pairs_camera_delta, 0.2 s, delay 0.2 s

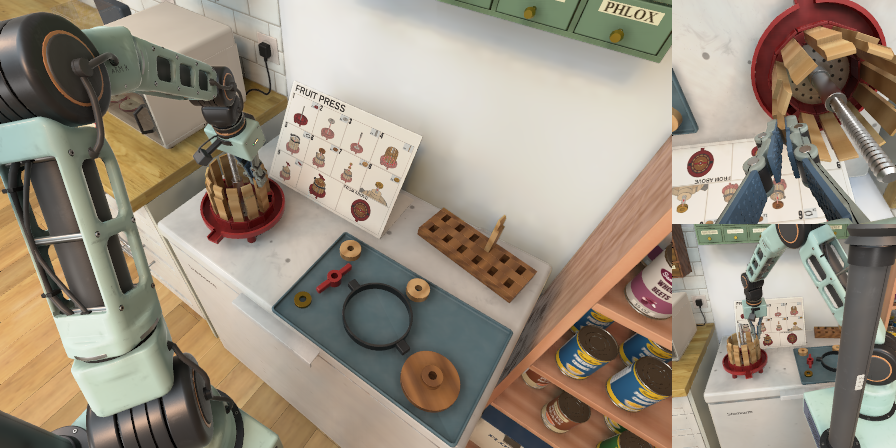R -184 -109 925, 11 45 89, -89 -35 29, 6. Base. Camera 815, 1 -64 -77

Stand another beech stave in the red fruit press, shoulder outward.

position x=+0 y=+9 z=+9 grip=-6 | base forward=+0 left=+0 turn_left=+0.0
